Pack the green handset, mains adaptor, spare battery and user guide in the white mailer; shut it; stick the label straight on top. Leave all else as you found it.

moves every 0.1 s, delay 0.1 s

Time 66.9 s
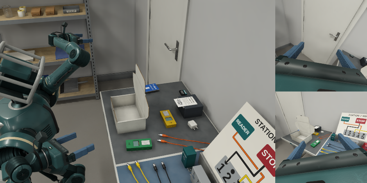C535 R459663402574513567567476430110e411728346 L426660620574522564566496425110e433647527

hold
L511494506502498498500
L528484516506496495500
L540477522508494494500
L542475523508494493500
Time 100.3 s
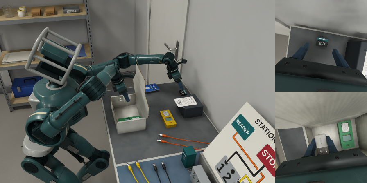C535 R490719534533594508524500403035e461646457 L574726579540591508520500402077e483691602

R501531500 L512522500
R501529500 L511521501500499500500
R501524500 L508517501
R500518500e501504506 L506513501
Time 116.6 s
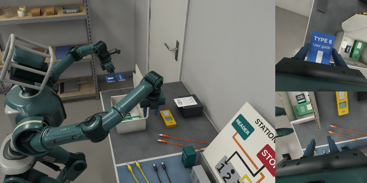C535 R519694474496598517597500524040e466667420 L473704566535594503528492404074e406685615

L508501445500502503500e532479472
L511502446500501501500
L514504447501501500500
L518506449501502500500
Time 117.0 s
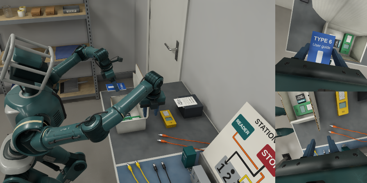C535 R519694474496599517597500524040e466667420 L476704542531595503526494404074e420678603

L521508451501501499500
L523511453502501498500
L525512454503501497500
L526511457503500496500
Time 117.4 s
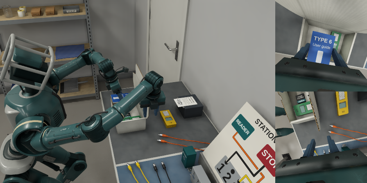C535 R519694474496599517597500524040e466667420 L485708521532594506525497403074e434675585

L524510463503500496500
L516507476
L508503489
L503501498500500499500
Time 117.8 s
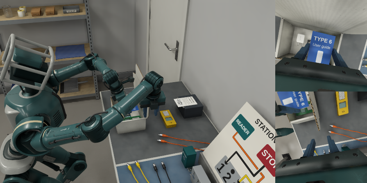C535 R519694473496598517597500524040e466667420 L494712507536593509525500403074e441675569

L501501500
hold
hold
hold
L500516503
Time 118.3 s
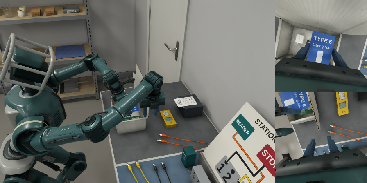C535 R519694474496598517597500524040e466667420 L494712507536593509525500403074e442675568

L501533505
L502538504
L502533502
L501526500
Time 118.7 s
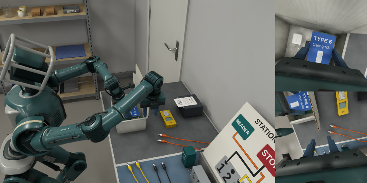C535 R519694474496598517597500524040e466667420 L495724508536593509525500403074e442681570

L501520500500500500510
L500511500
hold
hold
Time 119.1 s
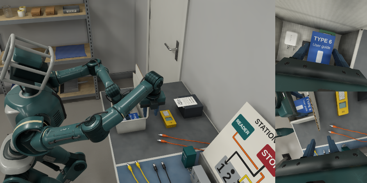C535 R519694474496598517597500524040e466667420 L495732508536593509525500403084e443685571

hold
hold
L500479500
L500458501
L499450502500501500500
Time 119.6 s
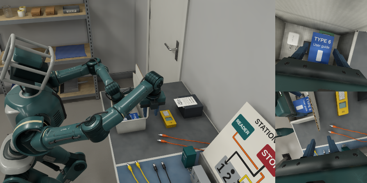C535 R519694474496598517597500524040e466667420 L495726508536593509525500403084e443684571

L498454505500503501460
L493464517501509502460
L488476530502515502460
L486486538501518502465
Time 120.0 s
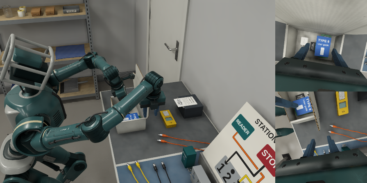C535 R519694473496598517597500524040e466667420 L493708514536593506515501401071e440675573

L485491538501518503500
L485493538502518503500
L485494538502518503500
L485494538502518503500
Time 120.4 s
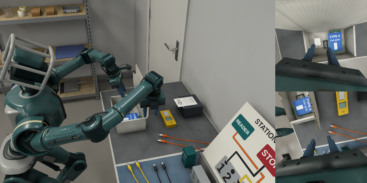C535 R519694474496598517597500524040e466667420 L486704531534594499487503401040e432676590

L485493538501519503500
L484493538501519503500
L484493538502518503500
L485493537502518503500
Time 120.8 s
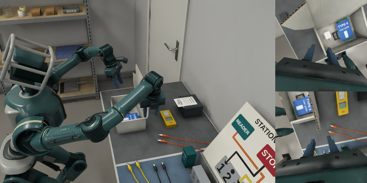C535 R519694474496598517597500524040e466667420 L480701547529595491460504408040e421680603

L486494537502519504500
L489494535502519503500
L493494531502518503500e483496510
L499494527501518503500e488491505
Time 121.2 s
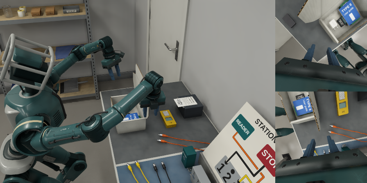C535 R519694474496598517597500524040e466667420 L474698563522597487436504423040e412682611

L504494523501518503500e494490501
L512495518502519503500e503489495
L519495512502519502500e510486489
L528496504502519502500e521485480
